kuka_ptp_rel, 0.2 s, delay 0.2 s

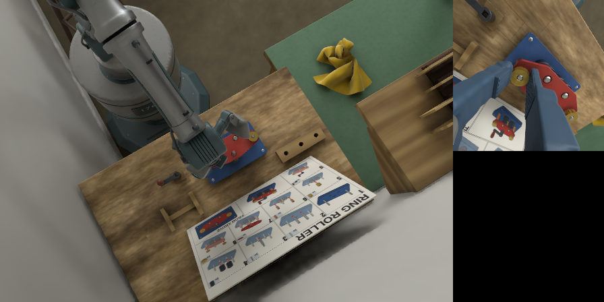R joints -7 12 109 5 61 -23, 485 69 98, -4 7 -100, -45 89 8, 25. Torso joints 40. Camera 633 26 1033, -15 9 -98, 52 85 0

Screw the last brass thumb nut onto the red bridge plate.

PTP_REL {A1 -0.31, A2 -0.50, A3 0.69, A4 -1.04, A5 -2.46, A6 24.31}
GRIP(13.7)
